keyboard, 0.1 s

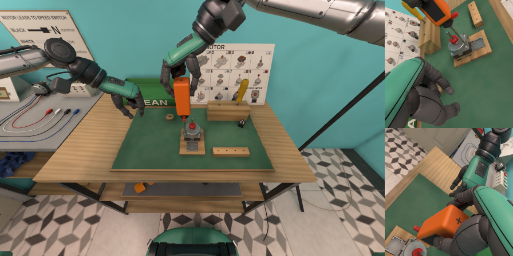R -30 198 319, 1 100 -2, -100 0 -4, 35, tips 18 20 124, 22 70 125, 6 70 125, -10 43 56, -22 42 51. L -199 299 337, 0 100 0, -97 0 -26, 7, tips 15 -31 125, 16 -62 126, 7 -44 74, -10 -40 66, -22 -39 60. Base. Head 0 39. Camera 453, 0 74 67, 100 0 0

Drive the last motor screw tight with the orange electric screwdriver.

R> d9 r2 s3 e4 x15
